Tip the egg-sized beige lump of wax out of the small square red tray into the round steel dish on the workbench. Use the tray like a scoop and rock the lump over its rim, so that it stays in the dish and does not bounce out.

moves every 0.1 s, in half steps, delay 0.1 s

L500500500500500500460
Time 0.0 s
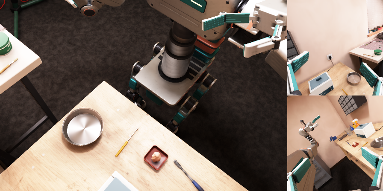C561 R458639434562507422426540445144e436715504 L545594340407507463469543585144e659647333

L493508493501498499460
L484520479506496497460
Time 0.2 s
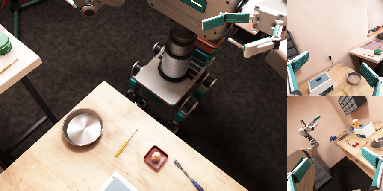C561 R458639434562507422426540445144e436715504 L545594339407507463469543585135e659647333

L469542460510492493464
L453566443516488491500
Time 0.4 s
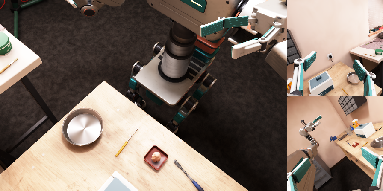C561 R458639434562507422426540445144e436715504 L543596337408509462468541586104e657647332

L445588431522482488500
L441604426525478486500
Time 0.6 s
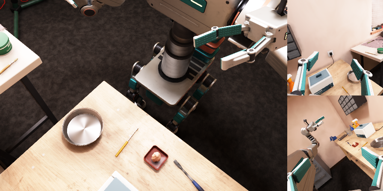C561 R458639434562507422426540445144e436715504 L539603332410514459466537586100e655648330

L445614431528476483500
L451624437531474483500
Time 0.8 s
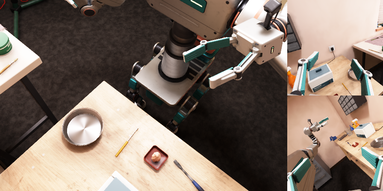C561 R458639433562507422426540445144e436715504 L534611326414521454462532587100e651650328

L459632446532474482500
L465638453533472480500
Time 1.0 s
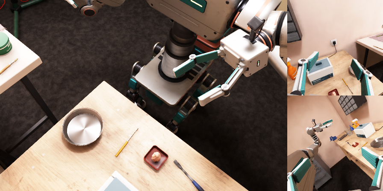C561 R458639434562507422426540445144e436715504 L530622321418529451458527587100e647651326

L475642463535470479500
L481644474536470478500
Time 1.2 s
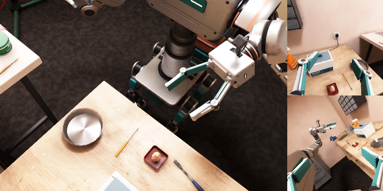C561 R458639433562507422426540445144e436715504 L528633317424539448452521585100e643653325

L489644483536470478500
L494644487536470478500
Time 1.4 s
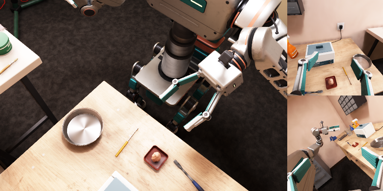C561 R458639434562507422426540445144e436715504 L526645316431549447446515583100e640654324

L498644491536470478500
L497644494536470478500
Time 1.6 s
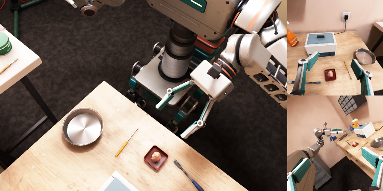C561 R458639434562507422426540445144e436715504 L526656315438558447440510580100e637656323

L496644493536470478500e461514490
L495642491535472479500e465504491
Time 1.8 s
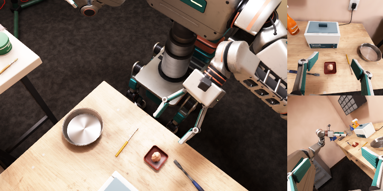C561 R458639434562507422426540445144e436715504 L526668314446567448434506575100e633658322

L491636487533472480500e465500491
L487626482532474482500e465498491
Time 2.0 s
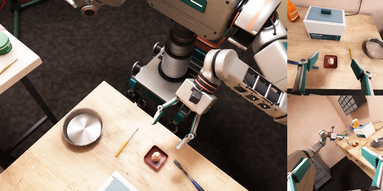C561 R458639434562507422426540445144e436715504 L525680313454574451429503570100e631658321

L485604481525480486500e469502493
L485578481
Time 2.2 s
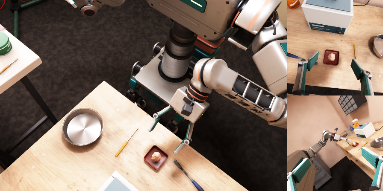C561 R458639434562507422426540445144e436715504 L524689312461580455424500565100e628658321

L491550487
hold
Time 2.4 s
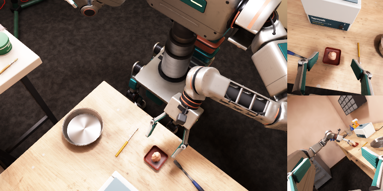C561 R458639433562507422426540445144e436715504 L523694310464582456423500564100e627659320

hold
hold
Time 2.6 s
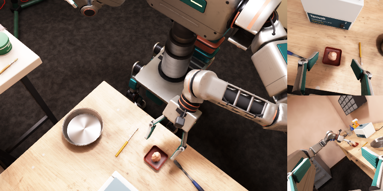C561 R458639434562507422426540445144e436715504 L523695310463582456423500564100e627660320

hold
L499504499
L498516491
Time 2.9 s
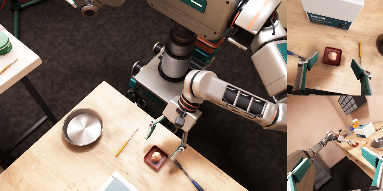C561 R458639434562507422426540445144e436715504 L523695310463582456423500564100e627660320

L494532484
L491552476500498500500
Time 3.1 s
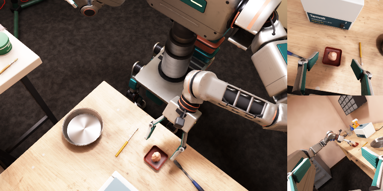C561 R458639434562507422426540445144e436715504 L522696310463582456423500564100e627660320

L489564473
L490562477
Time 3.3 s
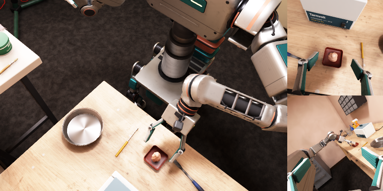C561 R458639434562507422426540445144e436715504 L522701307464582456423500563100e627663321

L491550484
L495530491
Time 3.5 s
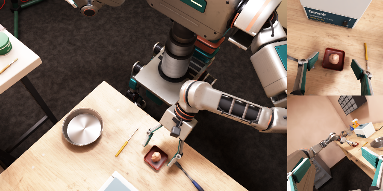C561 R458639433562507422426540445144e436715504 L521706305464582456423500563100e626666321

hold
hold
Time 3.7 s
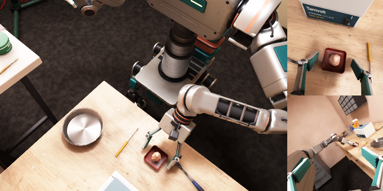C561 R458639434562507422426540445144e436715504 L520708305464582456422500563100e626667322

hold
hold
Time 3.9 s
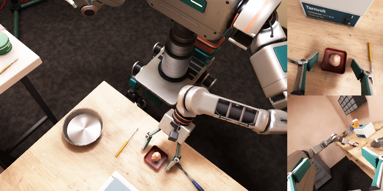C561 R458639434562507422426540445144e436715504 L520709305464582456422500563100e626667322

L500500500500500500460
L500500500500500500460
L500500500500500500460
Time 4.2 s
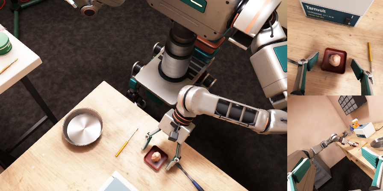C561 R458639434562507422426540445144e436715504 L520709305464582456422500563099e626667322

L500500500500500500460
L500500500500500500460
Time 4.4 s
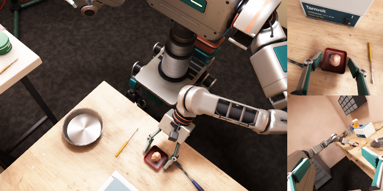C561 R458639434562507422426540445144e436715504 L520709305464582456422500563069e626667322

L500500500500500500490
L500492500500500500490
L500476500500500500490
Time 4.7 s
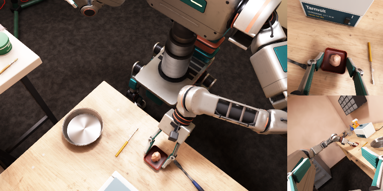C561 R458639434562507422426540445144e436715504 L520709305464582456422500563069e626667322

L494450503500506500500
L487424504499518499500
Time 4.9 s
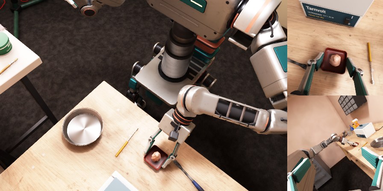C561 R458639433562507422426540445144e436715504 L520707305464582456423500563069e626665321

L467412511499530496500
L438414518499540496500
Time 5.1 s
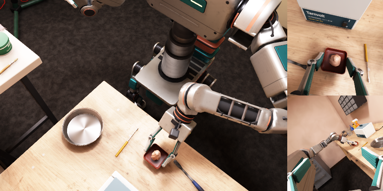C561 R458639434562507422426540445144e436715504 L519701305462582457426501567069e625662321

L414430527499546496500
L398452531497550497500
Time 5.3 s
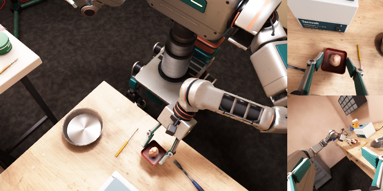C561 R458639434562507422426540445144e436715504 L514694306459583462434502575070e620659319

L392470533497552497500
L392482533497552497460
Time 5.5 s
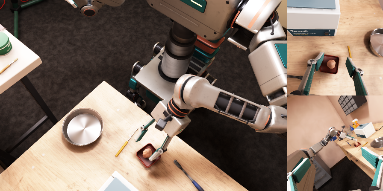C561 R458639434562507422426540445144e436715504 L506690309455583467445503584059e614658319

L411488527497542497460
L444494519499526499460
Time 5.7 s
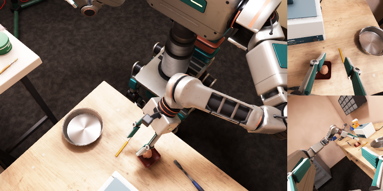C561 R458639433562507422426540445144e436715504 L497689312452584474458504591050e607658318

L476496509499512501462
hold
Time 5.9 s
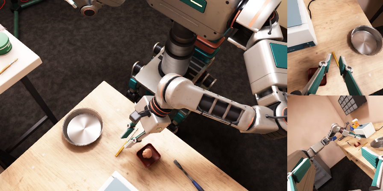C561 R458639433562507422426540445144e436715504 L492688313451584477464505593013e605657318

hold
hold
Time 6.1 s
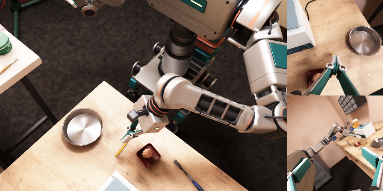C561 R458639434562507422426540445144e436715504 L492688313450583477465505594000e605658318

L513500499500496500540
L527500497501490501540
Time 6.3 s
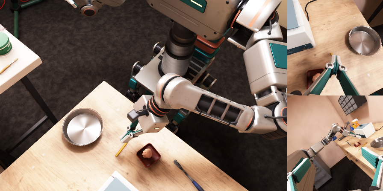C561 R458639434562507422426540445144e436715504 L492688313450583477465505594000e605658318

L550504495501482501540
L570508493503476503540
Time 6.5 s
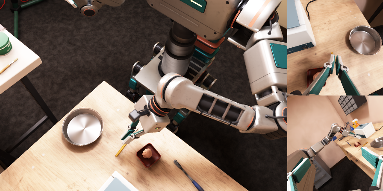C561 R458639434562507422426540445144e436715504 L494688313450583476463505593029e608658318

L587514491503470503540
L597520490504468504540
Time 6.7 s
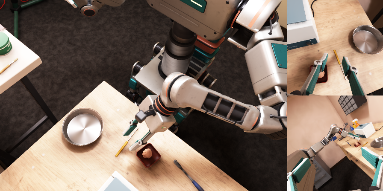C561 R458639434562507422426540445144e436715504 L500688312451583473456504590063e614658319

L590524491504468504526
L578524494503472503500
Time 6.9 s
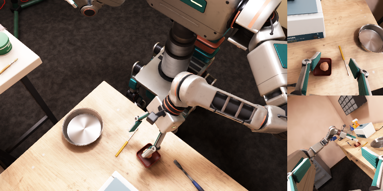C561 R458639434562507422426540445144e436715504 L506690312452583470450503587095e617659319

L558522496503478503500
L543516496501484501500
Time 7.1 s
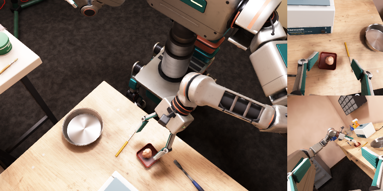C561 R458639434562507422426540445144e436715504 L514692311454582466442501581100e626660320

L527512497
hold
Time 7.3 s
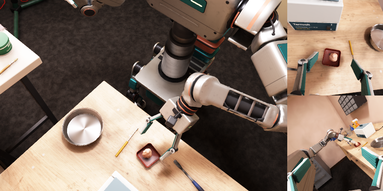C561 R458639434562507422426540445144e436715504 L518693311455582464438500579100e628660321

L504502499
hold
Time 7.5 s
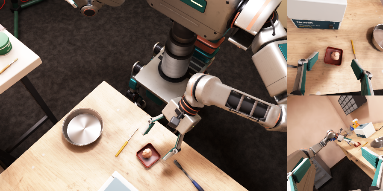C561 R458639434562507422426540445144e436715504 L519694311455582464437500578100e629660321

hold
L494512497
L490524492
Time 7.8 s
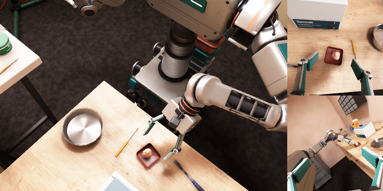C561 R458639434562507422426540445144e436715504 L519694311455582464437500578100e628661321

L484544485
L480556481
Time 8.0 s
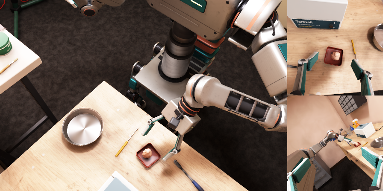C561 R458639434562507422426540445144e436715504 L518696310456582464437500578100e628662321

L478560482
L481558485
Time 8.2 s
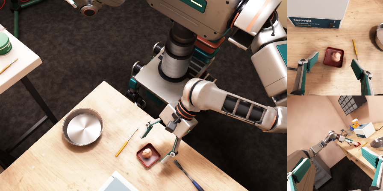C561 R458639434562507422426540445144e436715504 L516701308456582464437500578100e627665321

L485546489
L490536492
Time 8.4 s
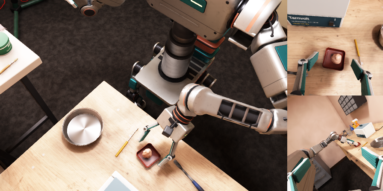C561 R458639434562507422426540445144e436715504 L514705307456582464437500578100e626667322

hold
L499512499
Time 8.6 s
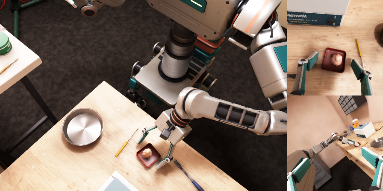C561 R458639434562507422426540445144e436715504 L514708307456582464437500578100e625668322

hold
hold
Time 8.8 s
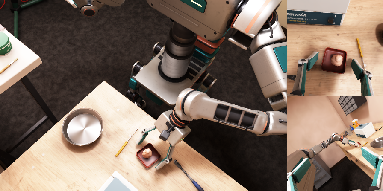C561 R458639434562507422426540445144e436715504 L514709307456582464437500578100e625668322

hold
hold
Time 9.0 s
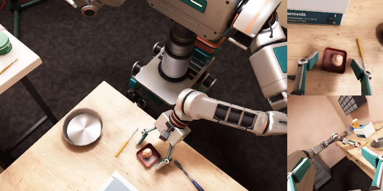C561 R458639434562507422426540445144e436715504 L514709307456582464437500578100e626668322

L500500500500500500460
L500500500500500500460
L500500500500500500460
L500500500500500500460
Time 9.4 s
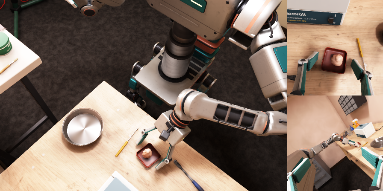C561 R458639434562507422426540445144e436715504 L514709307456582464437500578089e626668322

L500500500500500500460
L500500500500500500490
